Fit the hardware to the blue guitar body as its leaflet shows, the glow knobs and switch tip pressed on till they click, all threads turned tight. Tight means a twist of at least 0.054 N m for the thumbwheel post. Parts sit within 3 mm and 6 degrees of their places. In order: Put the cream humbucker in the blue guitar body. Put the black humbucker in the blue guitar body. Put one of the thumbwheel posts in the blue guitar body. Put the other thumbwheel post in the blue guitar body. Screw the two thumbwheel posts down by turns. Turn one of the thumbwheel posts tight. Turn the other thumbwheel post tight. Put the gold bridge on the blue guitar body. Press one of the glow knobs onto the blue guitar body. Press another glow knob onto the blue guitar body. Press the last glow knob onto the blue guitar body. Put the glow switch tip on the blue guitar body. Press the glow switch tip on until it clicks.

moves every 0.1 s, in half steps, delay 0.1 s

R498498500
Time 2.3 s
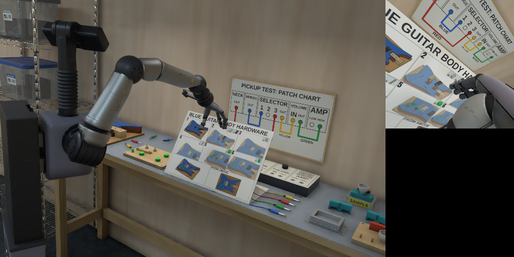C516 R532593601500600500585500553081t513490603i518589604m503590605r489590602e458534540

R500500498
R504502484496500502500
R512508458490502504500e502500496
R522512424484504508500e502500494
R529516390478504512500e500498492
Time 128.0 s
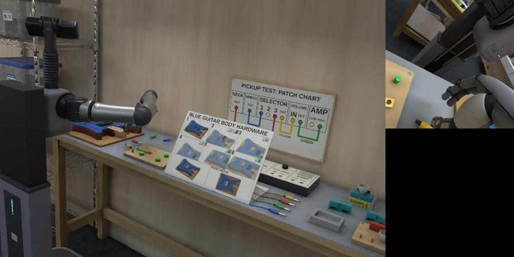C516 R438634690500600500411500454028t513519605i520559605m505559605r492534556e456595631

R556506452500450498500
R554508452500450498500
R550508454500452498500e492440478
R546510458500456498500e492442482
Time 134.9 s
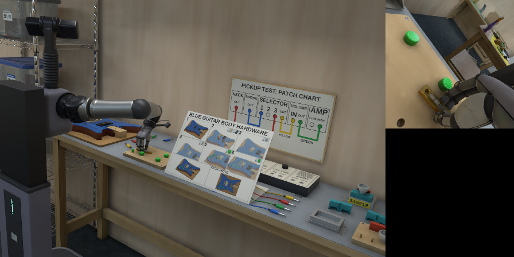C516 R456650675500600500449500414013t513526605i520552605m505552606r492534556e455588627

Rt501516495i499496498m500493497r500500498
Rt502521493i499494497m500491496
Rt502518494r500500497
R498492500m499491496
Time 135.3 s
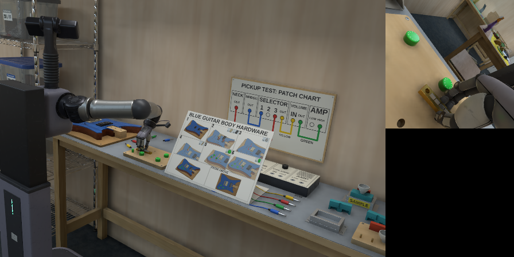C516 R456651675500600500449500414010t513528604i520551605m506551605r492534554e455588627

R496484500r500500498
R494464504500502500500r500500498
R488446510500506500500
R464436534500518500500r500500498
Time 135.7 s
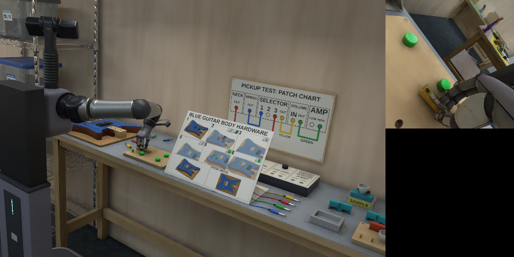C516 R455649675500600500449500414010t513529604i520551605m505551605r492534552e455587627

R438440558500530500500
R418450580500542500500i498492497r500501498
R405458591500548500500e500474562
R401464597500550502500e498476566
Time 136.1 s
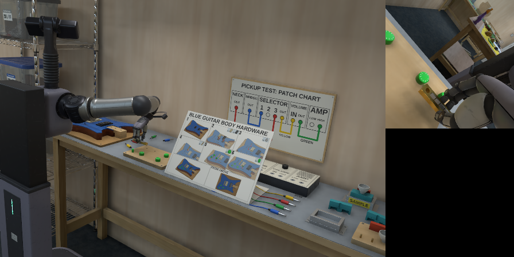C516 R448640682500600500438500421010t513529604i520551605m505551605r492534549e455583631

R397466597500552502500r500501498e496480568
R397470597500552502500
R395472599500552502500
R395476599500552500500
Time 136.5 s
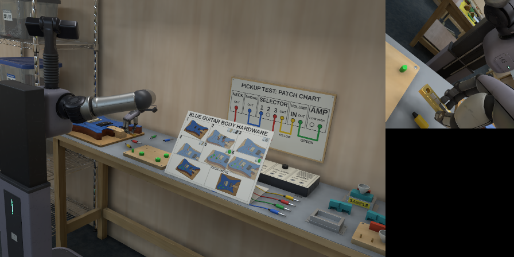C516 R433634697500600500419500441010t513529604i519551605m505551605r492536547e454579641

R393480601500552500500
R393486601502552500500
R391490603502552500500
R391492603502554502500e474486574
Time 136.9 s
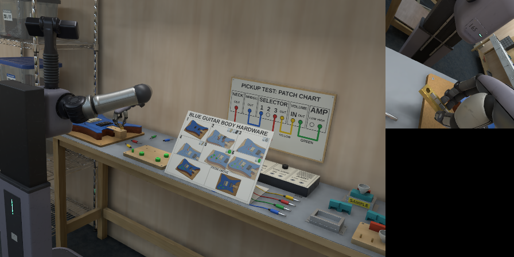C516 R417631712501600499406500465010t513529604i519551605m505551605r492536547e452575653

R391494603502554502500e468488578
R391496603502552502500e462486578
R391498605502552500500e454482582
R391498605502552500500
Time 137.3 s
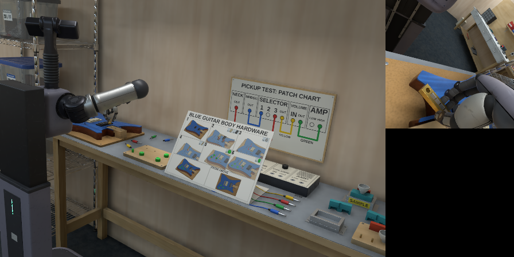C516 R401630728500600499400500492010t513529604i519551605m505551605r492536547e447573665

R389498605502552500500
R389498603502552500500
R391498603502552500500
R395498601502552500500
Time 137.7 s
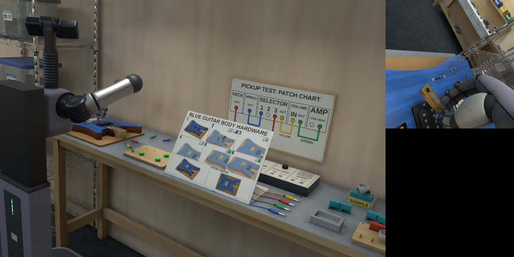C516 R384630745501600499402501520010t513529604i519551605m505551605r492536547e437569678

R399498597502550500500
R407500589502544500500
R420506578502538500500
R438516560504530500500
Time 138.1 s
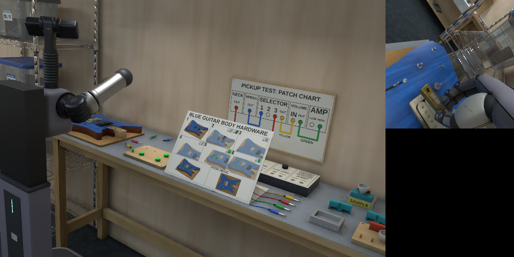C516 R368630760501600499411501545010t513529604i519551605m505551605r492536547e423565689

R458528542504522500500
R476526524
hold
hold
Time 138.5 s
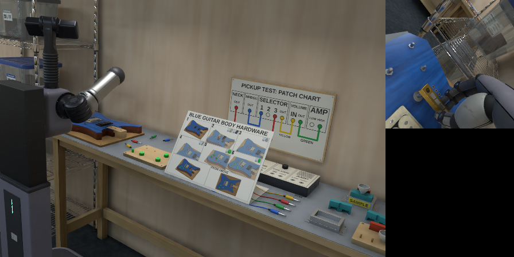C516 R360634768501600499418501557010t513529604i519551605m505551605r492536547e414566695

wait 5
R500498498
hold
hold
hold
Rt501516495m499490496r500501500
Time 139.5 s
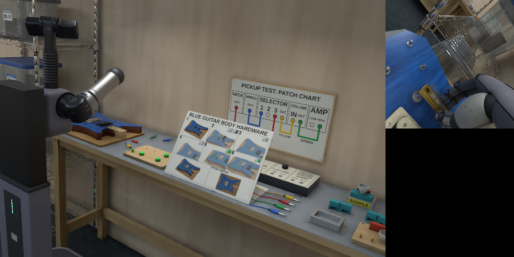C516 R360635768501600500418500557010t513529604i519551605m505551605r492536547e414566696

R500500496502498504500
R502502496504496508500
hold
R502504498504496504500
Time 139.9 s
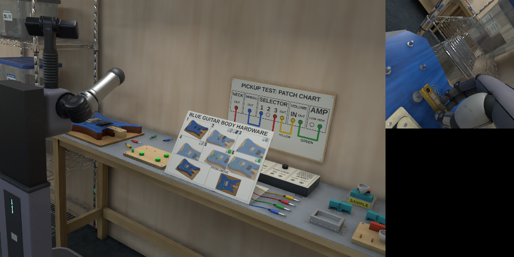C516 R360635768499600501418499557010t513528605i519551605m504550605r491537547e415567695

R500506498
R498510498
R498510498500500500500
R500512498
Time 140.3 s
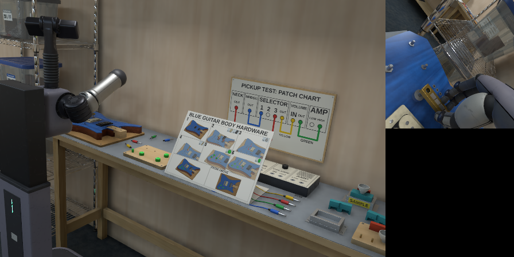C516 R360636768497600502417496555010t513528605i519551605m504550605r491537547e416568695

R500512498
R500514498
R500514498
R500514498
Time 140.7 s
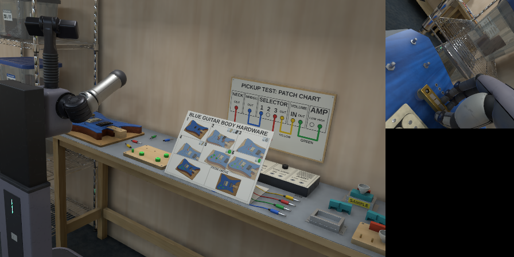C516 R360638768497600502417496555010t512528605i519551605m504550605r491537547e416569696

hold
hold
R500498498
hold
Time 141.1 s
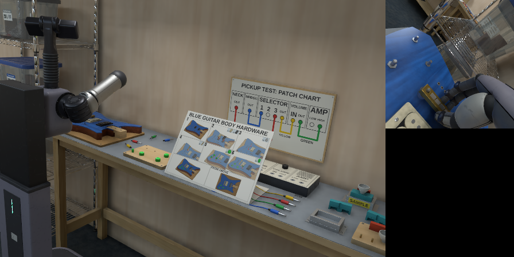C516 R360639768497600502417496555010t512528605i519551605m504550605r492537547e417570696

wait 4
R500498498t501514495i500494498m500492496
Rt500506498i500498499m500496498
R500496498t500499500i500501500m500501500
R500490498t500498500i499502500m500502500
R502470494t500497500i499503500m500503500
R510448486500502500500t500496500i500503500m500503500
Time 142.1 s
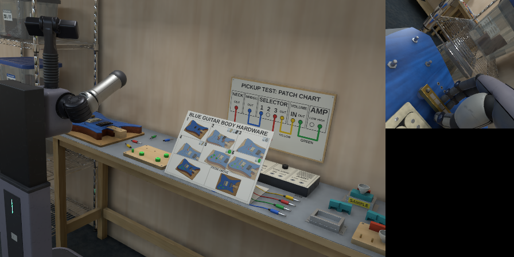C516 R361639768497600502417496555014t512527605i519554605m505553606r491537547e417569696

R534446460500504500500t500489500i500510500m500510500r500499503
R560456430500508500500t500489500m500510500r500498505
R583474406500510500500r500498505
R595486393500510500500r500498505
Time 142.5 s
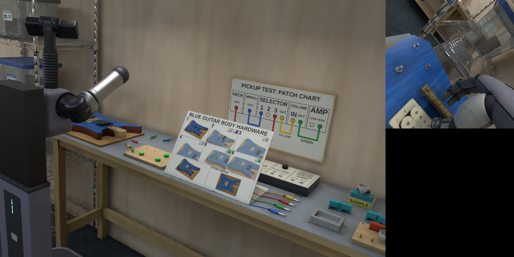C516 R366631762497600502418496558033t512516605i519563605m505563606r492535550e421563690

R599494387498510500500m501501500r500499504
R599498385498510498500
R599498385498512498500
R599498387498512498500
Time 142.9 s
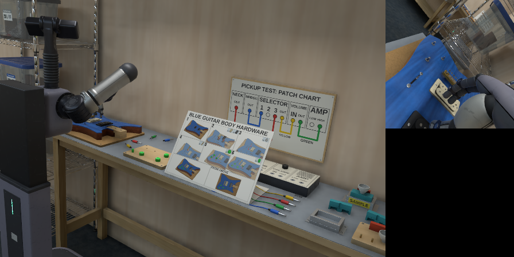C516 R382630744498600503422496562037t512514605i519564605m505564606r492534555e433557673

R599498387498512498500
R599498387498510498500
R599500387496510498500
R599500387496510500500e539540346
